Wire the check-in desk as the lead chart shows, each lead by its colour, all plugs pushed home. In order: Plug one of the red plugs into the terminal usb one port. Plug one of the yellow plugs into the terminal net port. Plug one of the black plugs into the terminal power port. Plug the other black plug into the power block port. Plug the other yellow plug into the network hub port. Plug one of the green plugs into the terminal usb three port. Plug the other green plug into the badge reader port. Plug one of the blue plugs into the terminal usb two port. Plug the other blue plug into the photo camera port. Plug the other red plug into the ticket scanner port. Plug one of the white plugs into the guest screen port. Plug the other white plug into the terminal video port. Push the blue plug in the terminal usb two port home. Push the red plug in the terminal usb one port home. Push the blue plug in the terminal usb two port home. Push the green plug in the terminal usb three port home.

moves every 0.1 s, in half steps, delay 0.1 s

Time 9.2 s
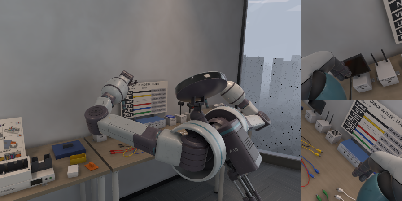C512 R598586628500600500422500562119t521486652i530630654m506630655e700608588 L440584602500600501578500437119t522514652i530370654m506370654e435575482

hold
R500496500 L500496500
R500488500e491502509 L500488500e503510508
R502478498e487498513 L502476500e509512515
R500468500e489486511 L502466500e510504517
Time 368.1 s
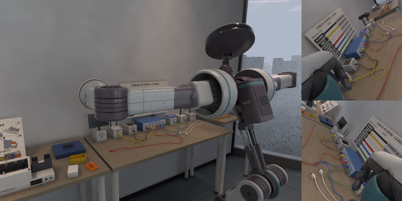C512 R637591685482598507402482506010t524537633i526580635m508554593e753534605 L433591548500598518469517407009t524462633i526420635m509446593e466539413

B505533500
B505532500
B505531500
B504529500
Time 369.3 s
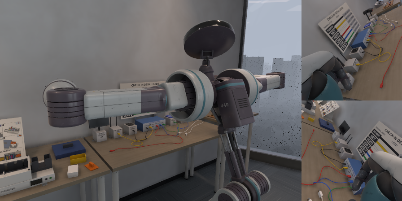C512 R606591670483598507402482506010t524537633i526580635m508554593e720534590 L402591533500598518469517407009t524462633i526420635m509446593e434539397

B501510500
B501507500
B501504500
B501502500
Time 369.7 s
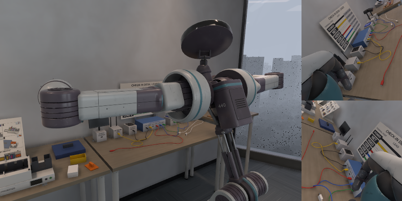C512 R604591669483598507402482506010t524537633i526580635m508554593e718534588 L399591532500598518469518407009t524462633i526420635m509446593e431539396

hold
hold
hold
hold
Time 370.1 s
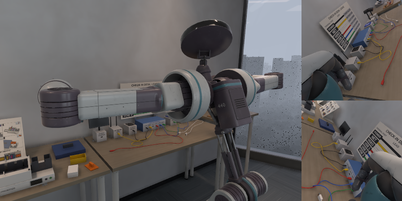C512 R604591669482598507402482506010t524537633i526580635m508554593e717534588 L399591532500598518469517407009t524462633i526420635m509446593e430539396

R485504492
R468510483
R439518468494506499500
R414522455488510499500
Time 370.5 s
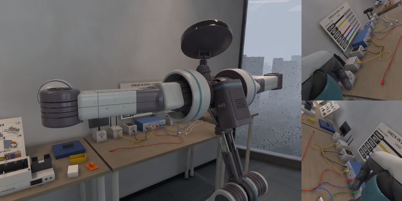C512 R599592666483598507402482507010t524537633i526580635m508554593e717535589 L399591532500598518469517407009t524462633i526420635m509446593e430539396

R399526448484514500500
R395526445482518500500
R395528443480520500500
R395528445478522502500
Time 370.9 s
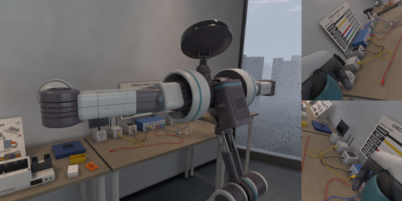C512 R574599652484598494404485523010t524537633i526580635m508554593e708552599 L399591532500598518469517407009t524462633i526420635m509446593e430539396

R397528445478524504500
R399528446478524504500e448560539
R399528446478526504500
R399528446479526506500
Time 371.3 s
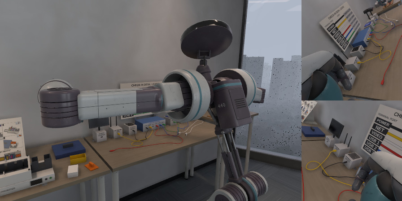C512 R555604642480596482409489539010t524537633i526580635m508554593e699563606 L399591532500598518469517407009t524462633i526420635m509446593e430539396

R401530444479526506500
R401530446479528506500
R401530444481528506500
R399532442483528508500
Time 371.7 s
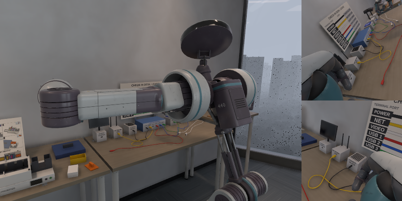C512 R530611628471591471421494561010t524537633i526580635m508554593e680582614 L399591532500598518469517407009t524462633i526420635m509446593e430539396

R399532442487528509500
R399532442487528507500
R398532439489526507500e396588500
R396532439491526507500e388588491
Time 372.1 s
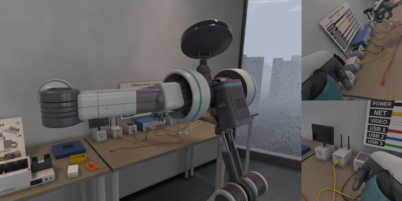C512 R511616617461586468433497574010t524537633i526580635m508554593e665596615 L399591532500598518469517407009t524462633i526420635m509446593e430539396

R394532439493526505500e379588480
R394532437493526505500e374586471
R392536435496524504500e371580463
R392540435498522502500e368574455
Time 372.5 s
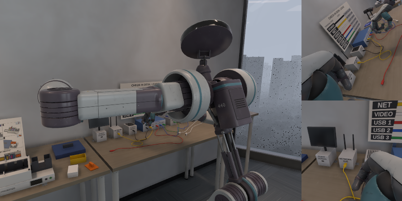C512 R487623603451582471448499586010t524537633i526580635m508554593e640615612 L399591532500598518469517407009t524462633i526420635m509446593e430539396

R390540435500520502500e370564449
R392550435500518502500e377558441
R396560439500516500500e390550437
R403572444500514500500e406542436
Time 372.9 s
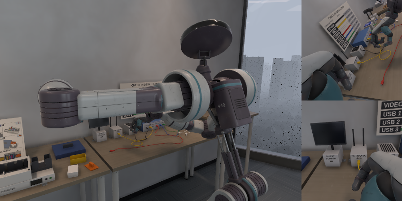C512 R461633588446581477462500592010t524537633i526580635m508554593e607631597 L399591532500598518469517407009t524462633i526420635m509446593e430539396

R428576459e439532448
R454574473e470524461
R479558488e492516475
R492540495e501512486
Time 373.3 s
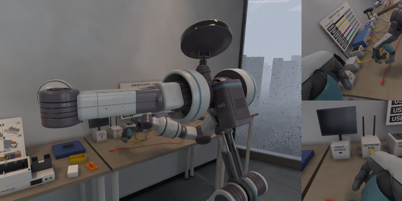C512 R449646582445581479465500594010t524537633i526580635m508554593e598636590 L399591532500598518469517407009t524462633i526420635m509446593e430539396

R500522500e503506494
hold
hold
hold
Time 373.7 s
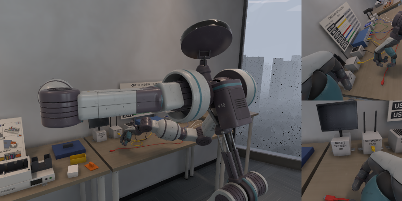C512 R449650582445581480465500594010t524537633i526580635m508554593e598637588 L399591532500598518469517407009t524462633i526420635m509446593e430539396

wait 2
R500500502
hold
R500502502
hold
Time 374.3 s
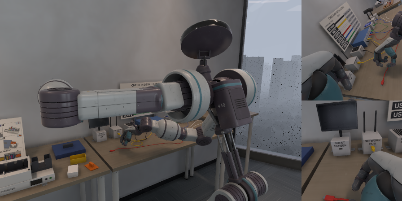C512 R449650582445581480465500594010t524537633i526580635m508554593e598637588 L399591532500598518469517407009t524462633i526420635m509446593e430539396

hold
hold
R488502499500502500500
R472508497
R454518493502502500500
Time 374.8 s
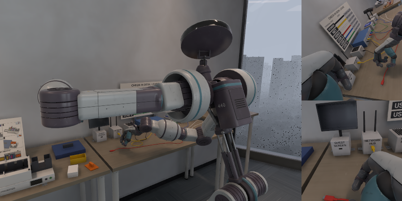C512 R448650582445581480466500594010t524537633i526580635m508554593e597637588 L399591532500598518469517407009t524462633i526420635m509446593e430539396

R443528490502504500500e450500479
R451534491
R466534495
R482530496
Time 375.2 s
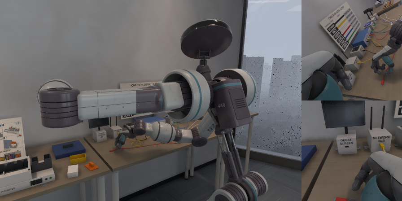C512 R437656581445581481467499594010t524537633i526580635m508554593e588637584 L399591532500598518469517407009t524462633i526420635m509446593e430539396

R492520497
hold
R500502500
hold
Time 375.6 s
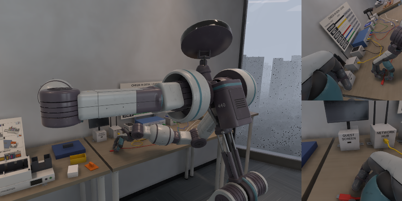C512 R435660580444581481467499595010t524537633i526580635m508554593e587638581 L399591532500598518469517407009t524462633i526420635m509446593e430539396

hold
Rt500498500i500501500
R500502500
R502504502
R502506502
R500508500
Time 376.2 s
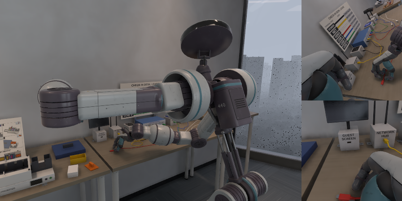C512 R435661580444581482467499595012t524536633i526581635m508554593e587639581 L399591532500598518469517407009t524462633i526420635m509446593e430539396

R500508500
R500506500
R500506500
R500508498
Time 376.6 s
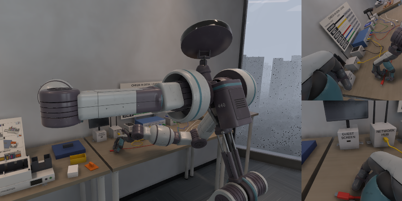C512 R435662580444581482467499595012t524536633i526581635m508554593e587639581 L399591532500598518469517407009t524462633i526420635m509446593e430539396

R500508500
R500508500t500500501
R500500500t499500501
hold
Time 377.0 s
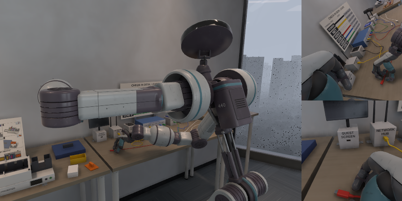C512 R435663580444581481467499595012t525536632i526581635m508554593e587639580 L399591532500598518469517407009t524462633i526420635m509446593e430539396

Rt499499501
Rt499499501
hold
hold
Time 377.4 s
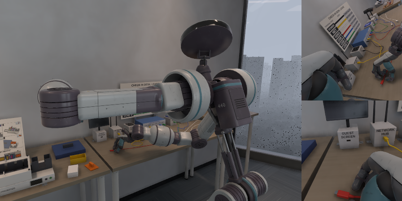C512 R435663580444581481467499595012t524536633i526581635m508554593e587639580 L399591532500598518469517407009t524462633i526420635m509446593e430539396

R498502500t499503500i500497500
R496504498t500504500i501495500
R496504498t500504500
Ri501495500
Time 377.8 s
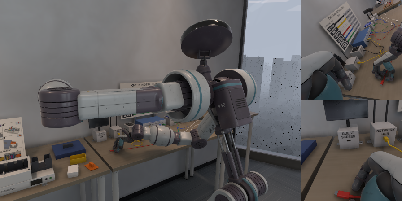C512 R435663580444581481467499595009t524538633i526578635m508554593e587639580 L399591532500598518469517407009t524462633i526420635m509446593e430539396

R498504500i500495500
Rt499502500
Rt499503500i500495500
Rt499504500i500495500
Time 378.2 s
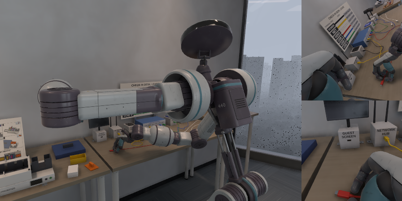C512 R435663580444581481467499595003t525540633i527572635m508554593e587639580 L399591532500598518469517407009t524462633i526420635m509446593e430539396

Rt499504500
Rt500504500i501495500
Rt499500500i500499500
Rt500504498i501495497m500500498
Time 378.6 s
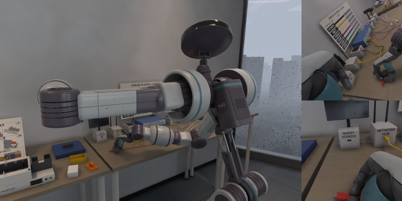C512 R435663580444581481467499595000t525543633i527568636m509554593e587639580 L399591532500598518469517407009t524462633i526420635m509446593e430539396

Rt500506497i501493496m500500497
R500502502t500504498i501497497
R500500502t500499500i500505499m500500501
Rt499496500i499509499
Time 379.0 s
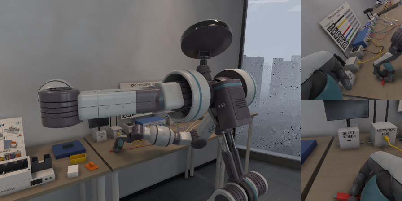C512 R435663580444581481467499595000t525543633i528569635m509555591e587639580 L399591532500598518469517407009t524462633i526420635m509446593e430539396

Rt499495500i498510500m500500502
R502500500t499495501i499506501
R504500500t500496501m500500501
Rt500497501
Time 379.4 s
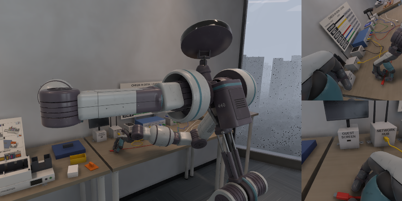C512 R435663580444581482467499595008t524538633i526578635m509554593e587639580 L399591532500598518469517407009t524462633i526420635m509446593e430539396

hold
hold
Rt499499500
hold
Rt499500501
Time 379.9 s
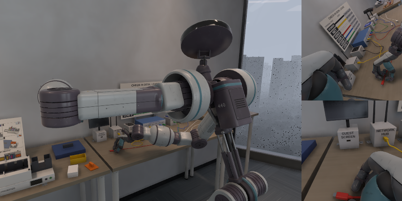C512 R435663580444581481467499595009t524537633i526578636m509554593e587639580 L399591532500598518469517407009t524462633i526420635m509446593e430539396

hold
R498502498
Rt500501500
hold
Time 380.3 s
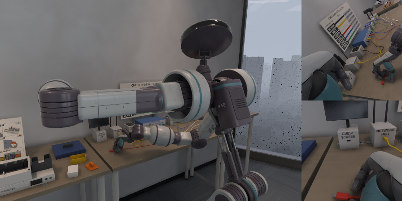C512 R435662580444581481467499595009t524537634i526578636m509554593e587639580 L399591532500598518469517407009t524462633i526420635m509446593e430539396

hold
Rt500503500i500496500
R500504500t500504500i501495500
Rt500504500i501495500
R500504500500502500500t500504500i501495500
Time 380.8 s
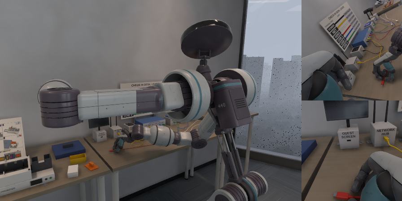C512 R435663580444581481467499595004t525540633i527574636m509554593e587639580 L399591532500598518469517407009t524462633i526420635m509446593e430539396

Ri500495500
Rt499503500i500495500
R498504502t499503500i500495500
Rt499504500i501495499
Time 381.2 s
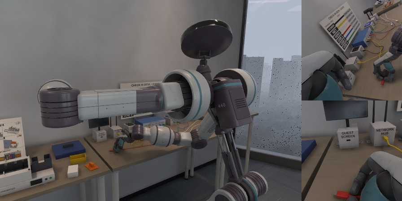C512 R435663580444581482468500595000t525543633i527569636m509554593e587640580 L399591532500598518469517407009t524462633i526420635m509446593e430539396

Rt499504500i501495499
Rt499504500i501495499
R500504502t499501499i500497499
Rt500506497i501493496m500500497
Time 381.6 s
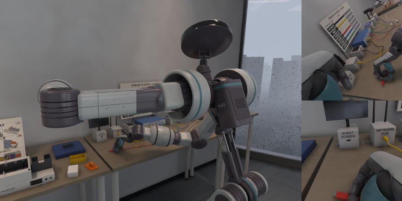C512 R435663580444581482468500595000t525546634i528566636m509554593e587639580 L399591532500598518469517407009t524462633i526420635m509446593e430539396

R500504502t500510495i502490494m500499496
R502496502t500511495i502489493
R504486502m500500496
R508468501t501510495i502491494m500500496
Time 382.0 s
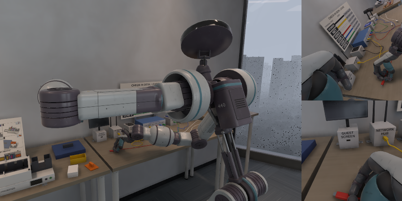C512 R435663580444581482468500595000t525546633i528565636m509554590e587640580 L399591532500598518469517407009t524462633i526420635m509446593e430539396

R516454502t500507497i501493496m500500496e506490517
R528440503504502500500t500505498i501494497m500500496e512490521
R542430506508506503500t500506497i501494496m500500496e520494518
R565430511510510503500m500500496e539500516
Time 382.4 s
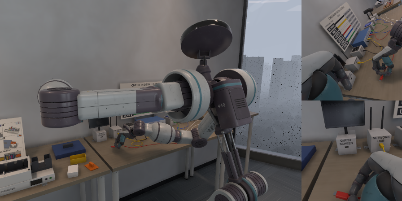C512 R440651581443581484469497595000t524546634i528565636m509554584e590638583 L399591532500598518469517407009t524462633i526420635m509446593e430539396

R587434513510512503500t501507496i502493495m500500496e557502518
R609448515512514503500t501508496i502492495m500501497e577508516
R623462518514516503500t501509495i502491494e593510511
R631476519516518502500t501510495i502490494m500502499e604508504
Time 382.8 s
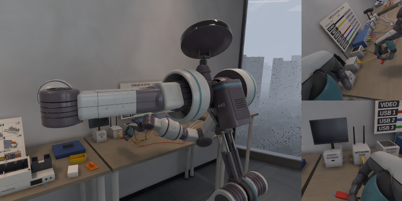C512 R460638584440580496479488597000t525546633i529565636m509555579e606639587 L399591532501598518469518407009t524462633i526420635m509446593e430539396

R633486519516518502500t501511495i501489493m500501499e608506501
R631494519516518502500e611502497
R630500523516520502500t501509496i499492495e611498493
R628500527514522501500i502491494e611490493
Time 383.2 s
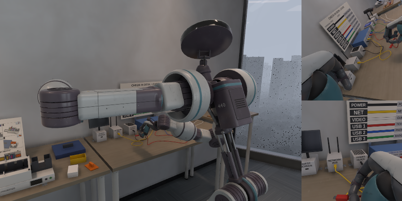C512 R488635589438578514492477597000t522549632i528562635m509556578e630640587 L399591532500598518469518407009t524462633i526420635m509446593e431539396

R628504529514522499500t503509496e611486491
R627502533514522497500t503509496e611478491
R627506537514522497500e612472489
R627506541512524499500e609464491
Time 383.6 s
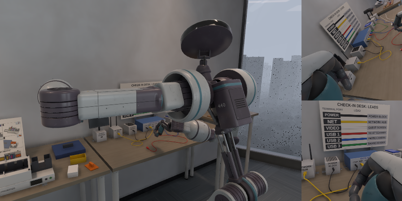C512 R513635595441576528505468595000t522549632i528562635m509556578e649637585 L399591532500598518469518407009t524462633i526420635m509446593e431539396

R624508545512524499500t503508497i501494496e607456493
R622510550510524497500m500500501e603448494
R621512554508524497500e599442494
R619510556506524497500t502505498i501497497m500501498e595434497
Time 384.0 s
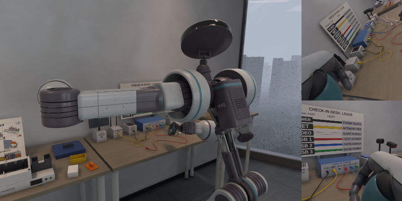C512 R543636607448572545522460589000t522550632i528563635m509556579e678623584 L399591532500598518469518407009t524462633i526420635m509446593e431539396

R619512560506524497500t502500500i500501500m500501497e589428499
R618510564504524496500t502499500m500500501e582420502
R618510566502524496500i500501500m500498505e576416506
R618508568500524498500m500498506e570408507
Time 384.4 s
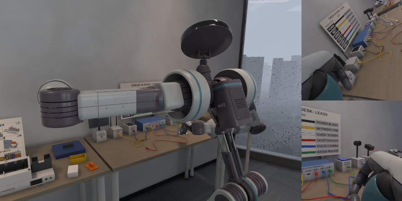C512 R565638619456571554534457584000t523549632i528565635m509557577e692611584 L399591532500598518469518407009t524462633i526420635m509446593e430539396

R616508570500524498500t501500500m500499505e561404508
R615506574498524498500e555396512
R615506574496524500500i501499500m500500502e549390513
R615506576494522501500t501502499i501497499m500500502e541384514
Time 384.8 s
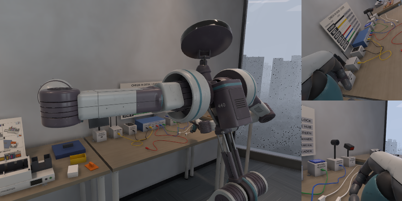C512 R590639634466572560547457577000t524548632i528566635m509555584e706589586 L399591532500598518469518407009t524462633i526420635m509446593e431539396

R613504578492522501500t501506497i501494496m500500501e533382515
R613502580492522503500t502507497i501494496m500500497
R608500581492520503500t501502499i500498499
R604502587489520505500t501499500i500501500m500500496
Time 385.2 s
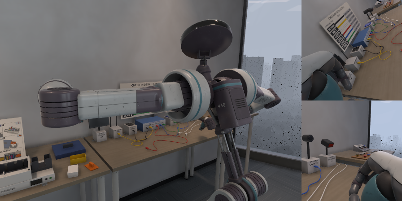C512 R617641654474575561561464570000t524549632i529564634m509555583e715557590 L399591532500598518469517407009t524462633i526420635m509446593e430539396

R601504591487520505500m500500499
R593502598487518507500m500500501
R584502605489516507500m500500503
R571504616489516509500t500502499i500498499m500500503
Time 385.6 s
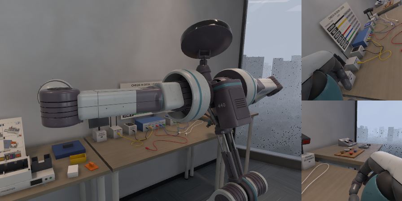C512 R636642671478578559571472565000t524548632i529565635m509555582e715543591 L399591532500598518469517407009t524462633i526420635m509446593e430539396

R558504622489516509500t501506498i501494497
R537506628489514511500t501509496i501491495m500500499
R519508635489512511500t501505498i501496498m500500496
R502514637489512511500t500499501i500501501
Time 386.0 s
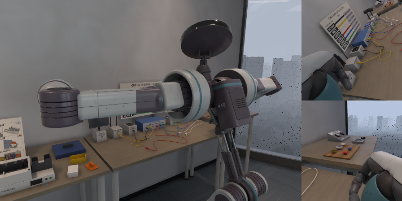C512 R648643698478581554579483558000t524549631i529564634m509555584e715546592 L399591532500598518469517407009t524462633i526420635m509446593e430539396

R488518636491512509500t500498501m500501497e447644527
R474522636493510509500m500500501
R462524635495508508500m500500503
R454528622498504504500t501502499i500498499m500499504
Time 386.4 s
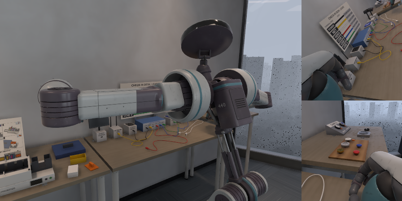C512 R647646727475583549585494553000t523548632i529565635m509555580e704574597 L399590532500598518469517407009t524462633i526420635m509446593e430539396

R451524610502502502500t502506497i501495497m500500502e386578559
R455520590t502509496i502492495m500500499e398550552
R461516568t501505498i501496497m500500496
R473510546t500499500i499501500
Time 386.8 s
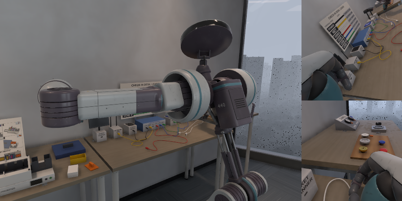C512 R638651751473584548586498551000t524549631i530564634m509555584e681592609 L399591532500598518469517407009t524462633i526420635m509446593e430539396

R481508526t500498501i498502501m500501498
R489504511m500501501
R494502503m500500503
Rt500503498i500496498m500499504
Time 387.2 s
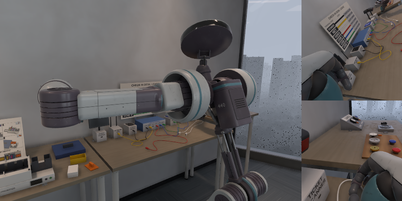C512 R634653758474583549586497551000t524548632i529566635m509555581e671595613 L399591532500598518469517407009t524462633i526420635m509446593e430539396

Rt501507496i501493495m500500502
R498498500t501508496i501492495m500500499
R500482500t501502498i500499498m500500501
R496462496t500492501i498509501m500499506
